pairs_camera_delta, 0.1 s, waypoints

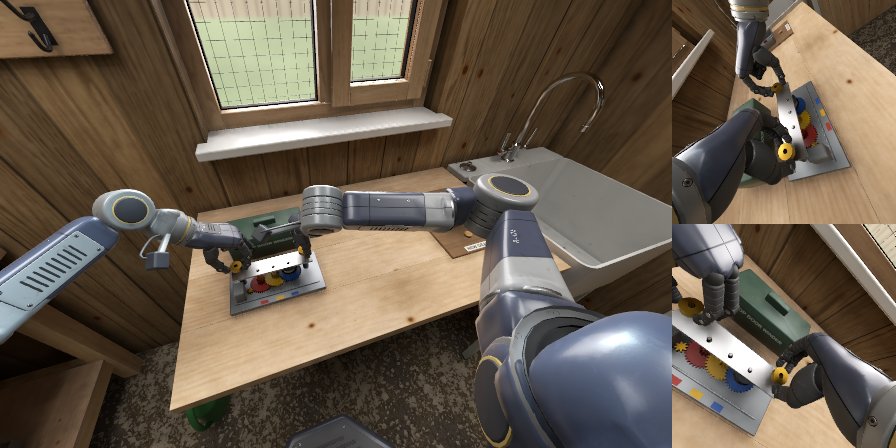R -82 61 594, 0 72 69, -41 -63 66, 23, tips 14 26 125, 24 65 126, 5 63 125, -10 41 57, -22 41 52. L -238 99 554, -1 73 69, -87 34 -36, 24, tips 13 -27 124, 24 -66 125, 6 -67 125, -10 -42 56, -22 -42 51. Base. Head -18 43. Camera 544, 0 -72 -69

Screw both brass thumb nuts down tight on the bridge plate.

R: position x=+1 y=+0 z=+0 rotation rx=+0.0 ry=-15.2 rz=-14.5 grip=+10 thumb thumb_x=+0 thumb_y=-6 thumb_z=+0 index index_x=+0 index_y=+7 index_z=+0 middle middle_x=+0 middle_y=+9 middle_z=+0 ring ring_x=+0 ring_y=+0 ring_z=+3 little little_x=+1 little_y=+0 little_z=+2 | L: position x=+0 y=-1 z=+0 rotation rx=+0.0 ry=-15.6 rz=-14.8 grip=+8 thumb thumb_x=+1 thumb_y=+6 thumb_z=+0 index index_x=+0 index_y=-5 index_z=+0 middle middle_x=+0 middle_y=-3 middle_z=+0 ring ring_x=+0 ring_y=+1 ring_z=+4 little little_x=+1 little_y=+1 little_z=+0 | base forward=+0 left=+0 turn_left=+0.0 | head pan=+0.2 tilt=+0.0
